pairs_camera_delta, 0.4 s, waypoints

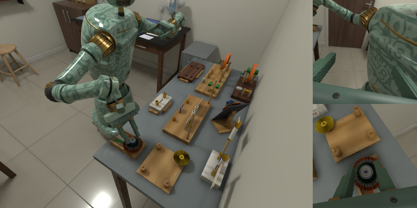R -93 126 622, 38 90 21, -74 44 -51, 38. L -6 -437 1015, -76 57 -29, -63 -57 52, 110. Camera 597, 4 -73 -68

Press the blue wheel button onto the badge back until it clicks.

R: position x=+0 y=+9 z=+9 rotation rx=+0.1 ry=+0.1 rz=+0.0 | L: position x=+0 y=+0 z=+0
